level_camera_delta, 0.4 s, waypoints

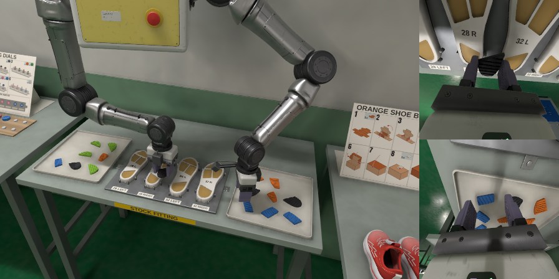R 147 698 734, 0 100 0, -6 0 100, 57. L -136 688 822, 0 100 0, 95 0 -31, 41. Base. Camera 767, 3 55 83, 100 -5 0

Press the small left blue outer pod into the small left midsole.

R530513488499519500500 L558506474500494500490 B500500500
